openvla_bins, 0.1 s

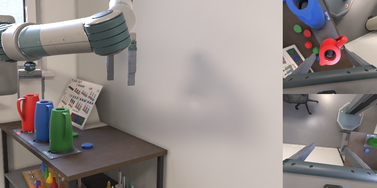R -75 -52 1225, -2 98 18, -58 -16 80, 128. L -650 22 2033, -3 98 19, -94 4 -34, 124. Base. Camera 626, 2 -98 -19

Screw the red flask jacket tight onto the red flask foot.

128 128 128 128 128 128 255 128 128 128 128 128 127 167 128 128 128
